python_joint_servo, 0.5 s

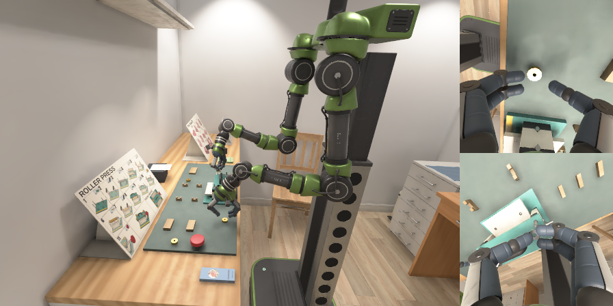R joints -6 -3 114 34 -88 126, 465 -122 980, 1 0 -100, -42 -91 0, 4, tips 0 -13 129, 12 8 130, -12 7 131. L joints -15 -17 112 -17 -59 -153, 414 158 893, 0 0 -100, 99 13 0, 34, tips 0 26 129, 12 -25 131, -12 -25 131. Torso joints 750. Base. Camera 377 961 1510, 3 -93 -37, -100 -4 3
right.servo_j([-0.099, -0.046, 1.985, 0.586, -1.535, 2.200])
right.gripper.move(0.004)
right.move_thumb(0.000, -0.013, 0.129)
right.move_index(0.012, 0.008, 0.130)
right.move_middle(-0.012, 0.007, 0.131)
left.servo_j([-0.268, -0.295, 1.959, -0.296, -1.021, -2.674])
left.gripper.move(0.034)
left.move_thumb(0.000, 0.026, 0.129)
left.move_index(0.012, -0.025, 0.131)
left.move_middle(-0.012, -0.025, 0.131)
torso.move(0.750)
base.move(0.000, 0.000, 0.000)

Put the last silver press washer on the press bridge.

right.servo_j([-0.076, -0.044, 1.947, 0.604, -1.508, 2.160])
right.gripper.move(0.000)
right.move_thumb(0.000, -0.011, 0.128)
right.move_index(0.012, 0.005, 0.129)
right.move_middle(-0.012, 0.006, 0.130)
left.move_thumb(0.000, 0.027, 0.129)
left.move_index(0.012, -0.024, 0.131)
